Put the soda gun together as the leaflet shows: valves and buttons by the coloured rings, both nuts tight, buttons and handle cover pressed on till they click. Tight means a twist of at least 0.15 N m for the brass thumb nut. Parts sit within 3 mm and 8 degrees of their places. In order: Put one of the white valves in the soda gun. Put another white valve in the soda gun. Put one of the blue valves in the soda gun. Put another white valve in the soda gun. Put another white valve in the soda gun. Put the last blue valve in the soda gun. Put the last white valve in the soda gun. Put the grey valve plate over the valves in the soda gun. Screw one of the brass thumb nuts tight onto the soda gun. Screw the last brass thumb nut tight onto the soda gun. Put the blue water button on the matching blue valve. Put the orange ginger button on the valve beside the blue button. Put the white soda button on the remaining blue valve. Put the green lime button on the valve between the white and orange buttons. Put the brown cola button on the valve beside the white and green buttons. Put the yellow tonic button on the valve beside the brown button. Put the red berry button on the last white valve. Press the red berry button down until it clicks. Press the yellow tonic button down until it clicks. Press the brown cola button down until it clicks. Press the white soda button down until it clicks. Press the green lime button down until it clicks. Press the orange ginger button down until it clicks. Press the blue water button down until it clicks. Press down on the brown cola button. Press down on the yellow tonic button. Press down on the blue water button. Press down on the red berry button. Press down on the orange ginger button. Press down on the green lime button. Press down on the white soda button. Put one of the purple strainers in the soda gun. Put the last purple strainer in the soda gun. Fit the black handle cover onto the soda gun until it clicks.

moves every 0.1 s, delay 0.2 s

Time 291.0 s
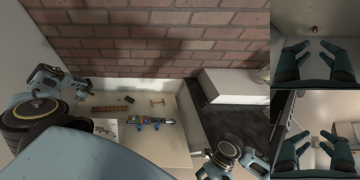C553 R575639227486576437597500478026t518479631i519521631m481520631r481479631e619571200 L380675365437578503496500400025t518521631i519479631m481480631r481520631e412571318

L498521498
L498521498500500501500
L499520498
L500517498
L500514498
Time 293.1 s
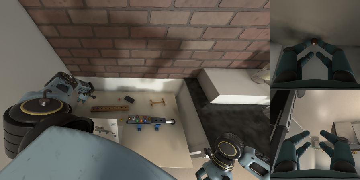C553 R575639227486576437597500478026t518479631i519521631m481520631r481479631e618571200 L379686365437577503496500400014t518513631i519483631m481490631r481510631e420582319

Lt500494498i500509497m500507496r500493496
Li500511496m500508495r500492495
Lt500494498i500510497
Li500509497
Lm500507497
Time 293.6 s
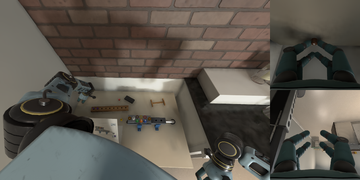C553 R575639227486576437597500478026t518479631i519521631m481520631r481479631e619571200 L379686365437577502496500400012t519512631i519484630m481494630r481506630e420582319

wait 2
L501493498
L503484498500499500500
L510474495500498500500t500495499i500507498m500506498r500494498
L520467490500495500500t500497499i500504499m500503499r500497499
L538466483500492500500i500505499m500504499r500496499
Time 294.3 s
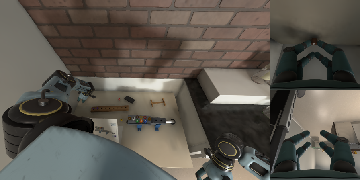C553 R575639227486576437597500478026t518479631i519521631m481520631r481479631e619571200 L379685365437577502496500400012t519512630i519484630m481494630r481506630e419580319

L553468477500490500500t500496499i500507498m500505498r500495498
L566472473500487500500t500495498i500508497m500506497r500494497
L573475470500485500500i500509497m500507497r500493497
L577477469500483500500
L578478468499481500500t500495498i500509497m500507497r500493497e515496512
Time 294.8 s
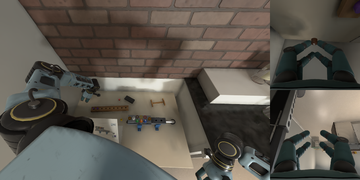C553 R575639227486576437597500478026t518479631i519521631m481520631r481479631e619571200 L396672358437578495507500400012t519512631i519484631m481494630r481506630e411568319

L578479468499480500500
L577479467499479500500
L577479467499479501500
L577479467499479501500
L578480467499479500500
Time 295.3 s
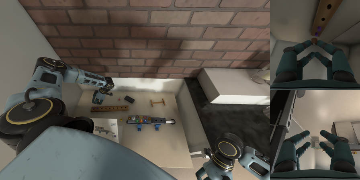C553 R575639227486576437597500478026t518479631i519521631m481520631r481479631e619570200 L426664346441578480532500405012t519512631i519484631m481494630r481506630e416566323

L578480467499479500500
L578482467499479500500
L579484467499479500500e538507512
L579487466499480500500e542508511
L580491466500481500500
